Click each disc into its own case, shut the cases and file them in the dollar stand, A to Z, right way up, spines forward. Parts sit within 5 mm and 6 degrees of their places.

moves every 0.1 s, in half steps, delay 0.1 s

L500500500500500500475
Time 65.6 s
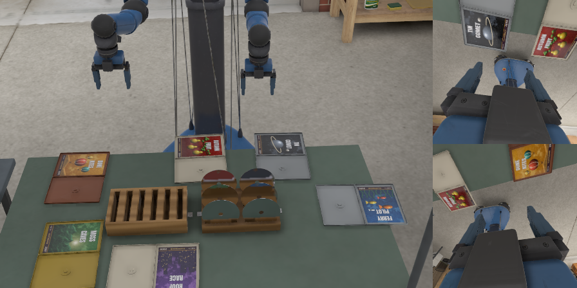C539 R401754649500600500400500501094e414719724 L527773664500600500400500502094e530729743

L503478482494506501500
L505444454485516506460
L506420436481522507460
L507416432479524507460
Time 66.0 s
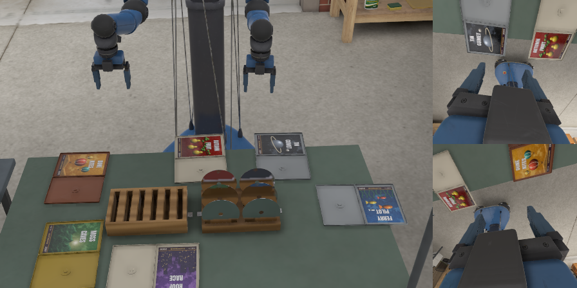C539 R400754649500600500400500501094e414719724 L528765658497600493400498510076e530728740

L507416432477526506460
L508416434477524506500
L505436452483518505500
L501472480
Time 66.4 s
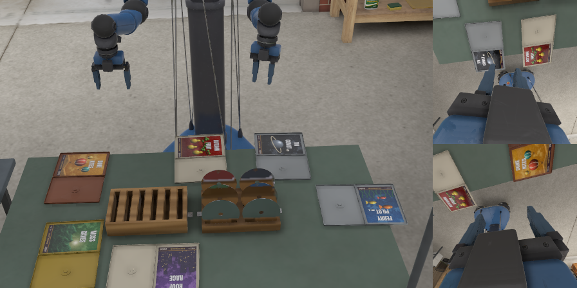C539 R401754649500600500400500501094e414719724 L529747643490597477404496528034e532724730

hold
R500498502 L500500502
hold
hold
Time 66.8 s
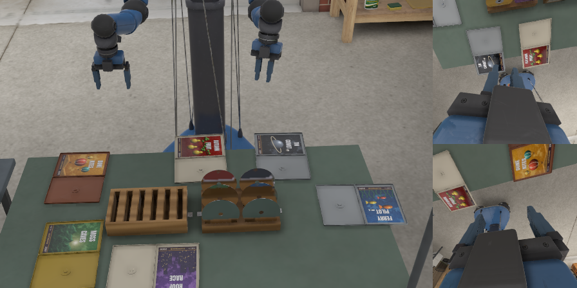C539 R401754649500600500400500501094e414719724 L530745642489597476405496530028e533723728

hold
B501501498
B505505493
B510510486
B515515480
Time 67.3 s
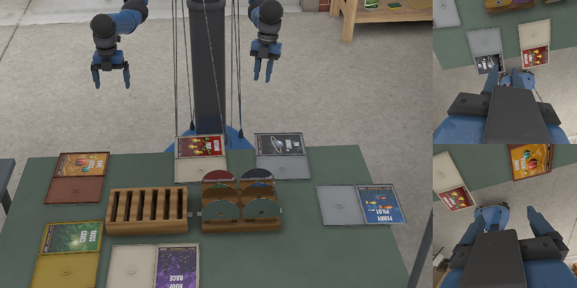C539 R399754649500600500400500503094e414719724 L528745641488596476405496531028e533723727

B519519474
B523523468
B527526463
B530528459
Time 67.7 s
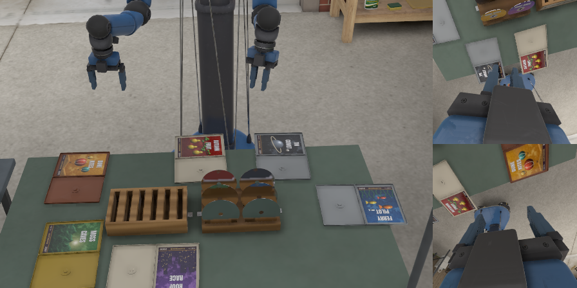C539 R396754647500600500401500512094e417719721 L524745627486596478408496539028e535723715

B531530457
B532531455
B533531454
B533531454
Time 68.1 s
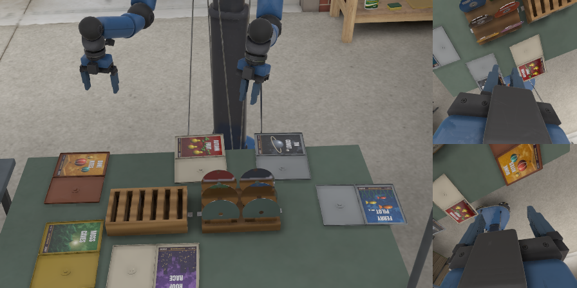C539 R390754644500600500403500525094e420719715 L514745608483597480414496551028e537723694

B532531456
B530529459
B528526462
B524523466
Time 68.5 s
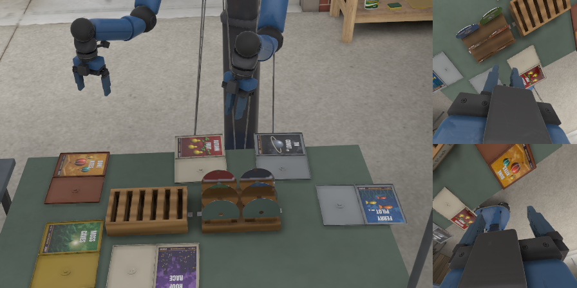C539 R384754642500600500407500537094e423719709 L502746589481597482422496562028e536723671

B520520471
B516517476
B512512482
B507507490
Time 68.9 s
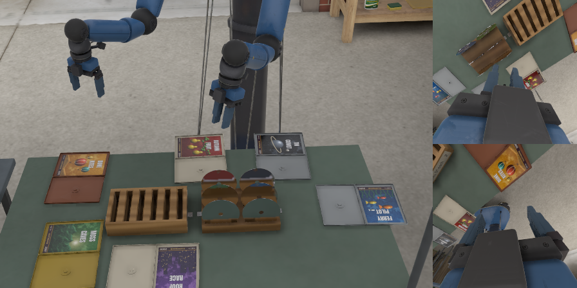C539 R380754642500600500411500545094e424719704 L493746579480597484427496569028e533723657

B503503497
hold
hold
hold
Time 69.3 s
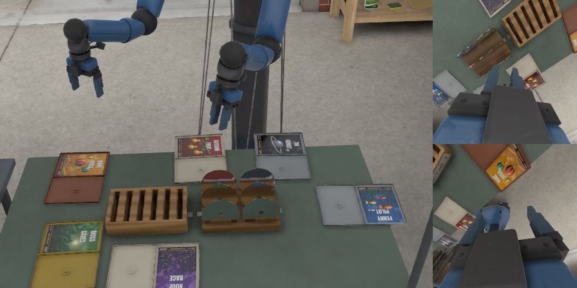C539 R379754642500600500411500546094e425719703 L491746578479597484428496569028e533723654

hold
hold
hold
R500504500 L500504500
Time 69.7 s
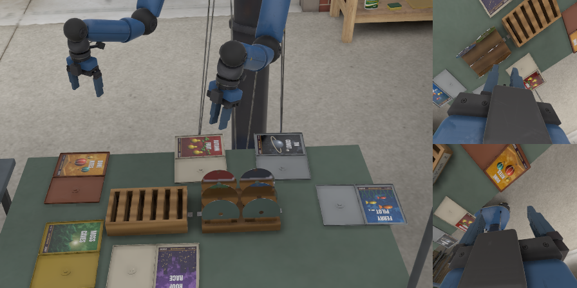C539 R379754642500600500411500546094e425719704 L491746578479597484428496569028e533723654

R501512502e500514500 L501512502e500514500
R501526502e500530500 L501526502e500530500
R500538500e500540500 L500538500e500540500
R499548498e501542502 L499548498e501542502
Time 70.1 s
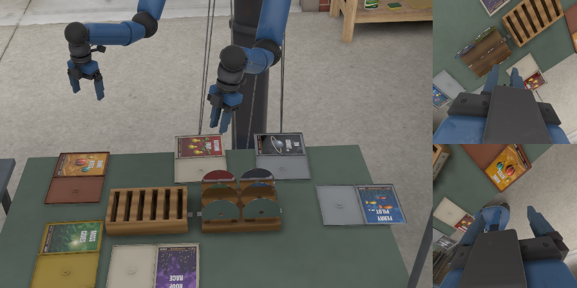C539 R379759642500600500411500546094e425722704 L492750578479597484428496569028e533726654

R500552500e501542502 L500552500e501542504
R500546500e501540502 L500544500e501540502
R501536502e500540500 L500534500e499538498
R501536502e500540500 L501538502e500540500
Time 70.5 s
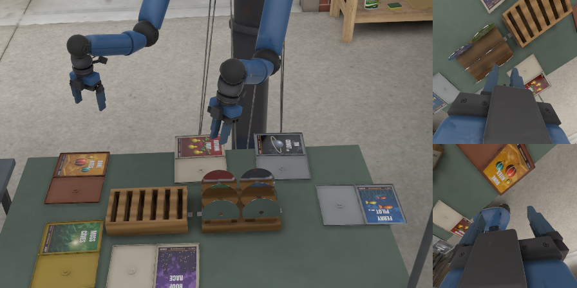C539 R379769642500600500411500546094e425731704 L491761578479597484428496569028e533735655

R501536502e500540500 L501538502e500540500
R500538500e500540500 L500538500e500540500
R500540500e500540500 L500538500e500540500
R500538500e500540500 L500538500e500540500
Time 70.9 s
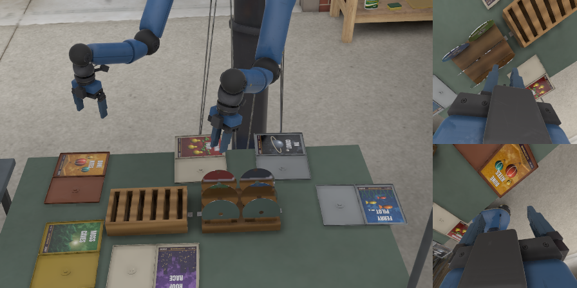C539 R379778642500600500411500546094e425740704 L491769578479597484428496569028e533744655

R500538500e500540500 L500538500e500540500
R500538500e500540500 L500538500e500540500
R500536500e500540500 L501536502e500540500
R500528500e499538498 L501528502e499538496
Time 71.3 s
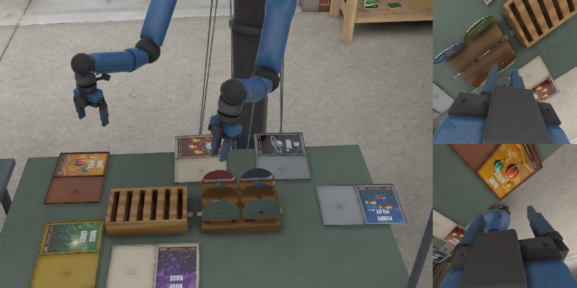C539 R379787642500600500411500546094e425749704 L491778578479597484428496569028e533753655

R500516500e499528498 L500516500e499526496
hold
hold
hold
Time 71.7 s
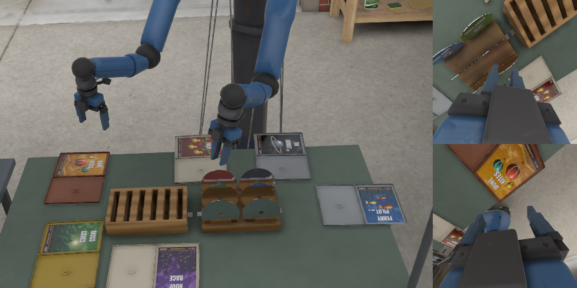C539 R379790642500600500411500546094e425755703 L491781578479596484428496569028e533759654

hold
hold
R541520489498512501500 L503500491499514503500
R579536479496524501488 L509498482498526507500
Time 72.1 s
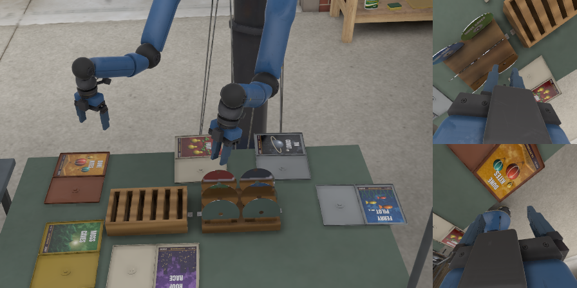C539 R380790642500600500412500547094e425754703 L491781578479596484429496570028e533758654

R598540477497528503500 L514496479497530509500
R598534479497530503473 L514496479497530509500
R600528483498530501500 L513496481496530508500
R599522487499528498461 L509494482494532508500
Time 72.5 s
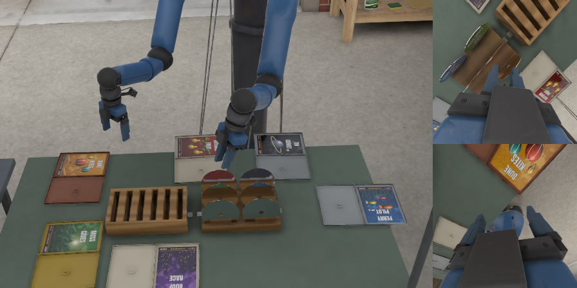C539 R401798637498600498424500565084e435760707 L494780573469594488447494585028e535757650

R602520491499528498500 L510496484496532508500
R603518493499528498476 L512496484496530508500
R603516494501530497500 L514496485497530509500
R604514496501530497484 L513498488497528509500
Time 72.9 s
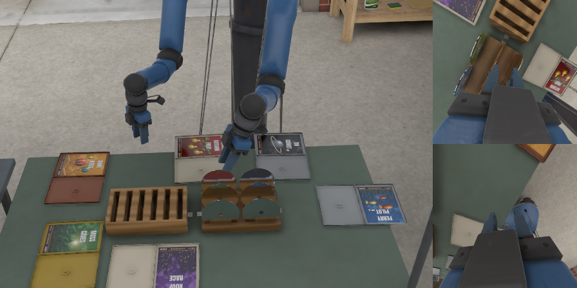C539 R423803635498600498440500580039e445763710 L496779570461592493469494595028e538755646

R604514498499530498500 L508498491497516505500
R605514500499530498497
R603516501501530497500
R601520501501532497500
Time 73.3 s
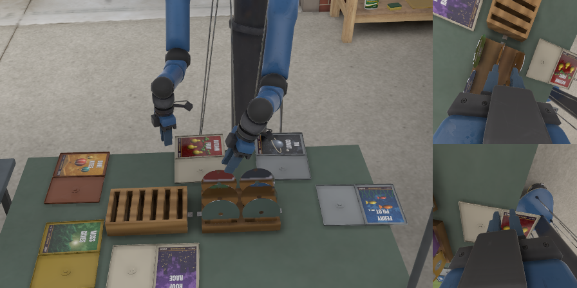C539 R447806634498600499460500592022e452764713 L498779568458591496479494598028e539754644

R599526502501534496500
R595532503499534496500
R575542505499532498500
R554544506501530497500
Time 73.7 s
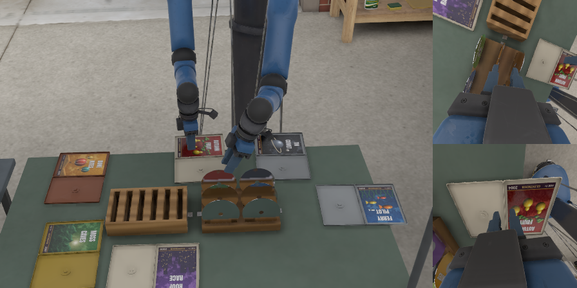C539 R468812635500600500484500599022e458765714 L498779568458591496479494598028e539754644

R528528502499518498500
R508508499
R498500501500500500500
hold
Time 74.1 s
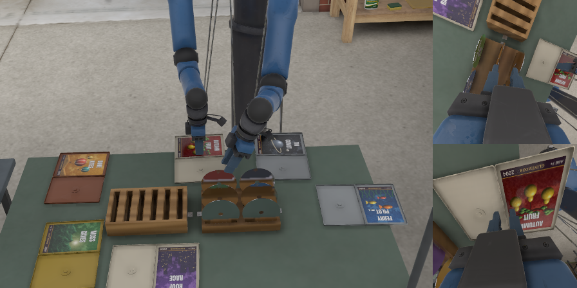C539 R473817635500600500495500600022e460765714 L498779568458591496479495598028e539754644

R500502500
R502516499
R503528497
R503532497
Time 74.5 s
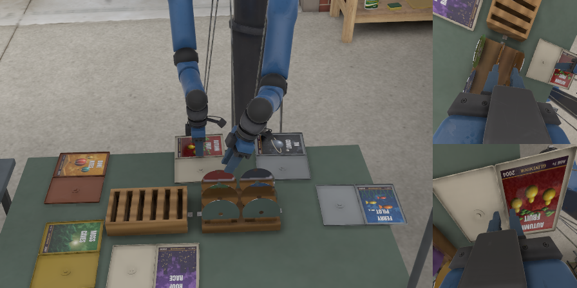C539 R473820635500600500495500600022e460765714 L498779568458591496479494598028e539754644

R502530499
R500518500
hold
R501502502500500500478
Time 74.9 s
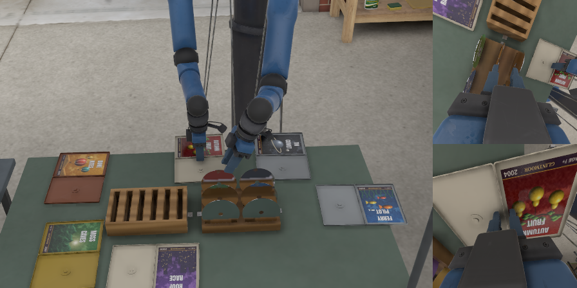C539 R473825635500600500495500600022e460764714 L498779568458591496479495598028e539754644

hold
hold
hold
R500502500
hold
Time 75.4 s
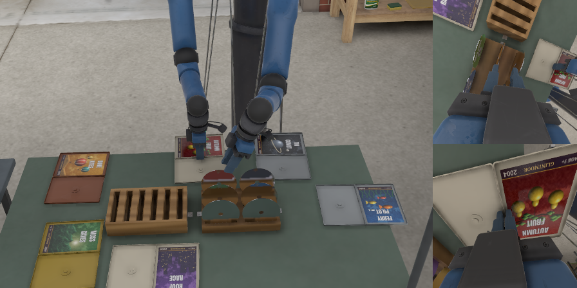C539 R473825635500600500495500600006e460765714 L498779568458591496479495598028e539754644

R500498500
R497480499500494500500
R497462499500486500500
R495464497500476500500
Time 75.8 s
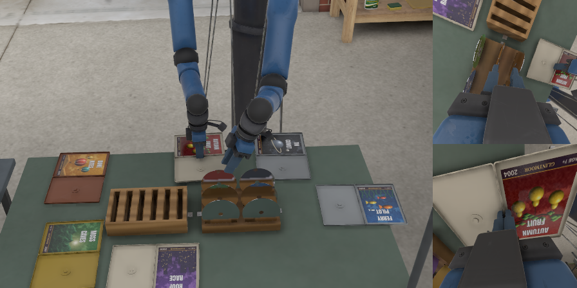C539 R473822635500600500491500600005e460765714 L498779568458591496479494598028e539754644

R491476497500466500500 L502502499498504501500
R487486498500462500500 L512520486494514506500
R485492499500462500500 L523542474491524511500
R484494497500462500500 L518558477491522511500
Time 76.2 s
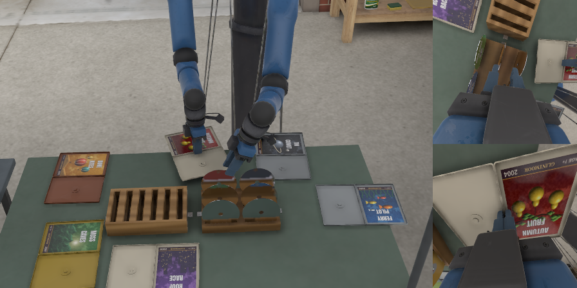C539 R471817634500600500466500594005e459764713 L499782566455589497487497599028e540754643

R486496496500462500500 L503566489494516508500
R485496499500462500500 L489560497497510505500
R481498500500462500500 L481544500499502503472
R481498500500462500500 L486524502
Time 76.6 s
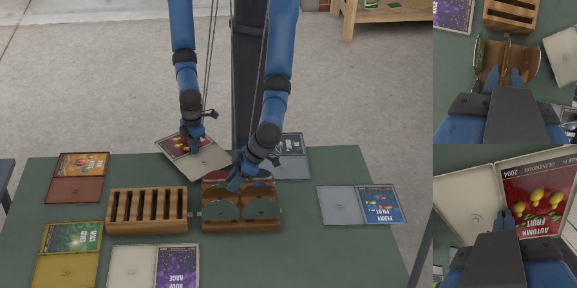C539 R468816634500600500441500580005e459764713 L499796564450586499498500600028e542753643

R483498499500462500500 L494508502
R483498499500462500500
R483500499500462500500
R483500499501462502500
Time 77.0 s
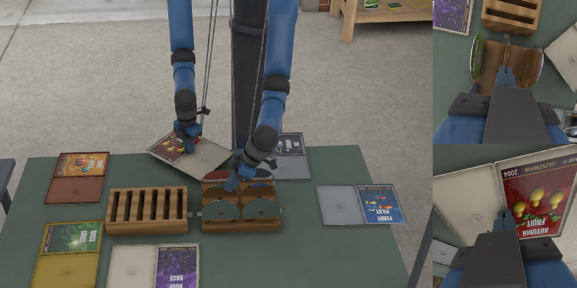C539 R463816633501600500420500560005e457764713 L498798564450586498497500600001e541754643

R483502499501462502500
R483502499500462500500
R483502499500462500500
R485504500500462500500
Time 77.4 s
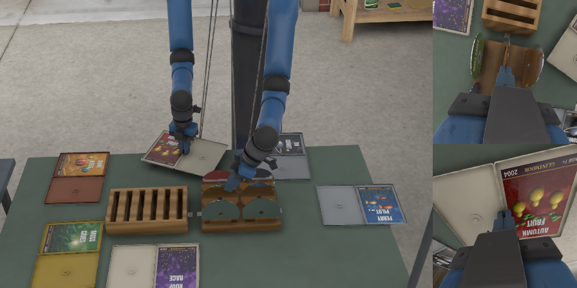C539 R460817633500600501406500534005e456764712 L498798564450586498497500600000e541754643

R487508500500462500500 L501494502500500500500
R488512502500462500500 L501468502496500499500
R490516503498464501500 L499442504489500499500
R495526504498476501500 L499434509477502499500
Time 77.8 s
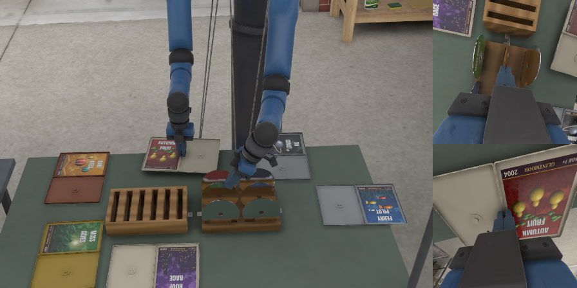C539 R457819633500600500400500505005e456764713 L498793564450587496497503600000e542754644

R497534503500490500517 L500438513466502500500
R498522501 L500444515462500499500
R500506500 L499444515462500499500
R502500499500500500500 L498444513462500499500
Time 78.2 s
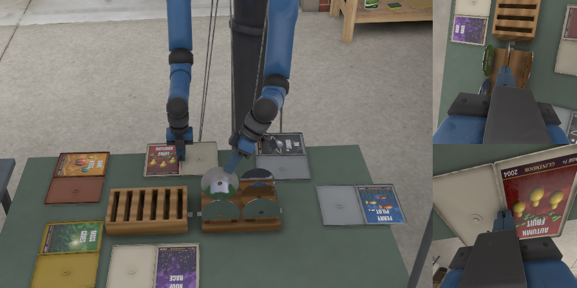C539 R456825633500600500400500497009e455764713 L498780567451583475497528596000e542759653

L499444515465498501500
R500500500 L496450520479492507500
L491460526495486512500
L485470532510480518500
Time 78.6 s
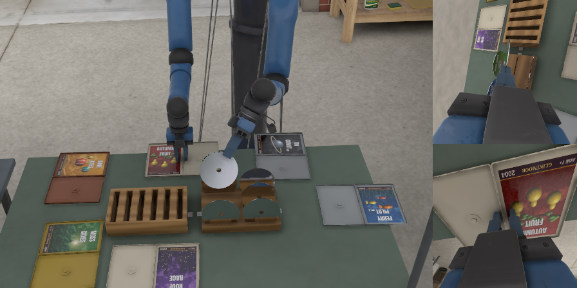C539 R456825633500600500400500497022e455764713 L497768571450575456492546588000e543764663

L481476538517478522500
L480480542521476525500
R500496500498500501500 L479484547521476525500
R498478494490504503500 L478488549520478523500
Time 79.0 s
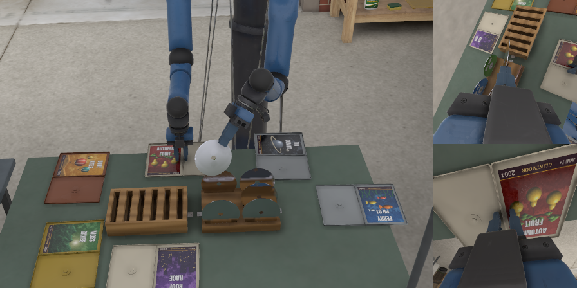C539 R456825633500600500400500497022e455764713 L493763579446572456470532590000e543766668

R496460487483508505500 L478494549520478523500
R492464482476512510500 L480498548520476523500
R488478476470514512500 L480504548520476523500
R485486473468514512500 L480514548522478522500
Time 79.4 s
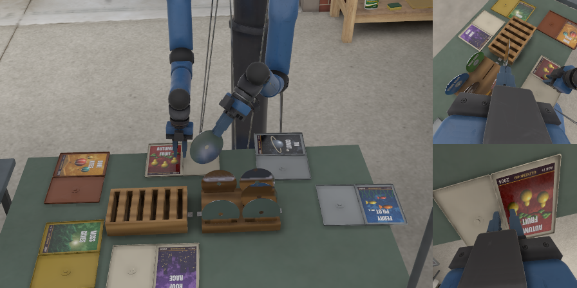C539 R455818630494599486400494504022e456766717 L489762590441568457450511586000e544768676

R483490474466514513503 L481522546522478522500
R481494474466514513500 L483528545524478522500
R479494475466514513504 L485530545524478522500
R476494478466514513500 L486534542523478520500
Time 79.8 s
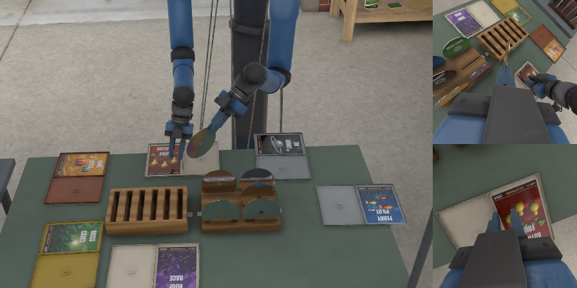C539 R451816624482591463402488517026e456768725 L485767600437565458436487576000e548769687

R473496481466514511503 L486536542523478520500
R469494481466514511500 L487536544521478521500
R465494482466512511500 L489538543521478521500
R462492485466512511500 L491538543524478522500
